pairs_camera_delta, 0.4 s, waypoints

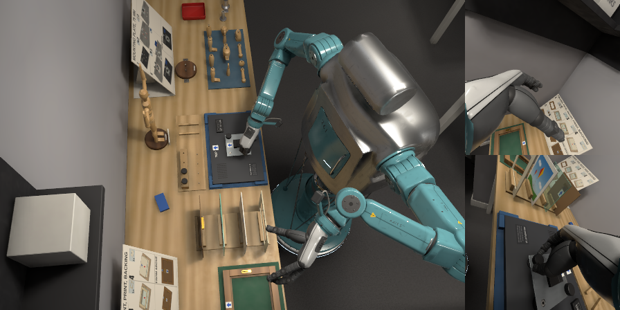R 64 -22 1729, -2 44 90, -59 72 -36, 10, tips 12 29 125, 18 63 125, 6 45 69. L 94 236 982, -88 17 44, -1 -94 34, 96, tips 15 12 123, 21 -106 124, 4 -106 125. Base. Camera 1591, 3 -44 -90

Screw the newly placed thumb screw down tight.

R: position x=+0 y=+0 z=+0 rotation rx=+0.1 ry=+0.0 rz=+0.1 grip=+6 thumb thumb_x=+5 thumb_y=-4 thumb_z=+0 index index_x=-3 index_y=+5 index_z=+0 middle middle_x=+0 middle_y=+0 middle_z=-1 | L: position x=+0 y=+0 z=+0 rotation rx=+0.1 ry=+0.1 rz=-0.1
